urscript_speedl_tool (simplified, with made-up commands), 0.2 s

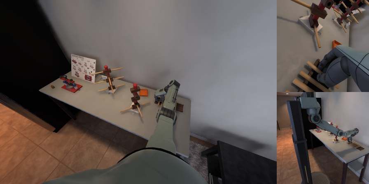R 222 763 618, 16 99 2, -91 14 39, 7, tips 20 40 148, 31 66 150, 8 66 150, -13 48 75. Base. Head 23 46. Camera 798, 0 72 70, 100 0 0

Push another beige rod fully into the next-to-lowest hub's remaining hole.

speedl(in_tool([-0.014, 0.028, -0.102, 0.15, 0.22, 0.26]), a=5)
rq_move(255)
set_thumb([0.000, 0.000, 0.000])
set_index([0.000, 0.000, 0.000])
set_middle([0.000, 0.000, 0.000])
set_ring([0.000, 0.000, -0.007])
set_base([0.000, 0.000, 0.00])
set_head([0.00, 0.00])
